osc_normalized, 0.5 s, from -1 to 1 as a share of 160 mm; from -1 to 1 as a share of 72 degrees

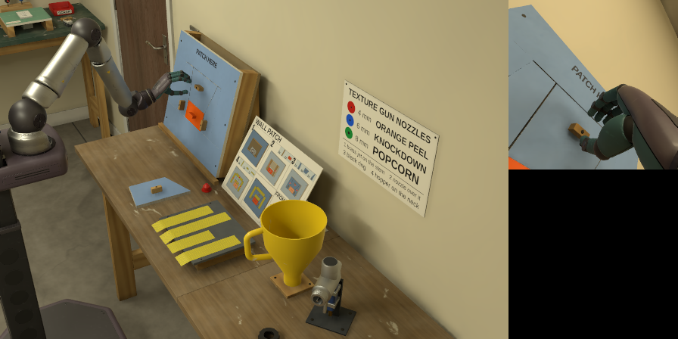R 682 166 298, 94 -18 -30, 32 8 95, 33, tips 15 23 125, 21 70 125, 4 70 125, -13 70 121, -27 73 109. Base. Camera -215 -1934 1334, 42 74 -53, 87 -49 1

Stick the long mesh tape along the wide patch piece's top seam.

[-0.005, -0.002, 0.000, 0.000, 0.000, 0.000, -0.05, -0.007, -0.086, 0.013, 0.006, 0.107, 0.019, 0.000, 0.068, 0.013, 0.006, -0.071, -0.031, 0.007, -0.039, -0.006, 0.000, 0.000, 0.000]
